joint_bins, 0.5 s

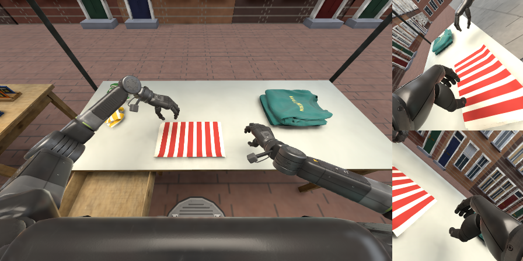R joints 11 69 -45 133 -7 -50 75, 399 -247 931, 41 5 -91, 90 13 41, 39, tips 15 20 124, 21 74 126, 4 74 125, -12 75 122, -27 77 110. L joints 55 37 -52 82 92 -72 -52, 505 137 951, 2 -8 -100, -13 99 -8, 45, tips 15 -18 124, 21 -78 125, 4 -78 125, -13 -77 122, -27 -79 109. Torso joints 365. Base. Head 0 54. Camera 66 -1 1447, 58 0 -81, 0 -100 0

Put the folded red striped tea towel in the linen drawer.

169 111 100 123 187 143 54 118 128 128 128 128 128 128 128 128 128 128 128 128 128 128 128 132 113 122 116 118 132 120 118 127 134 128 128 126 128 128 128 128 128 128 128 128 128 128 128 128 128 128 128 128
